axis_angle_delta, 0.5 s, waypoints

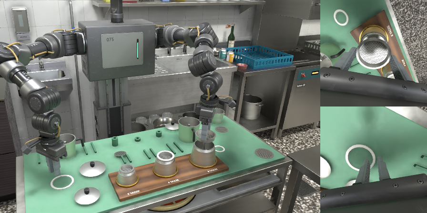R 527 -409 52, 0 0 -100, -83 -56 0, 19. L 664 161 165, -1 0 -100, 73 -69 0, 81. Base. Camera 1483 -438 727, -82 39 -41, 42 91 3

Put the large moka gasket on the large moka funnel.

right position: 0.0 0.0 -2.4; rotation: -0.82 0.57 0.03 0.7
left position: 0.2 -0.1 -4.4; rotation: -0.25 -0.96 0.15 0.2; gripper: 7.7
base: 0.0 0.0 0.0
